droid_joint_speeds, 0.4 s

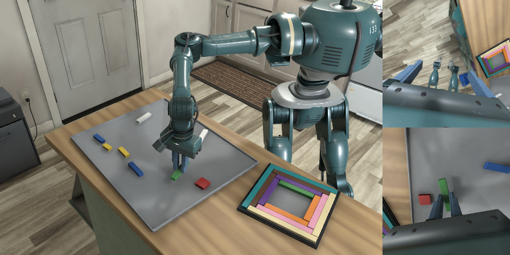R joints 46 91 -54 83 -91 83 30, 354 -604 922, -2 -4 -100, -60 -80 4, 16. L joints 125 17 -105 71 -57 97 -128, 496 79 1182, 0 0 -100, 0 -100 0, 110. Torso joints 397. Base. Camera 1083 -678 1602, -80 12 -59, 15 99 0

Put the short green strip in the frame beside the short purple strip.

[0.29, -0.38, -0.07, 0.42, -0.34, 0.39, 0.79, 0.91, 0.00, 0.00, 0.00, 0.00, 0.00, 0.00, 0.00, 0.00, -0.002, 0.000, 0.000, 0.000]
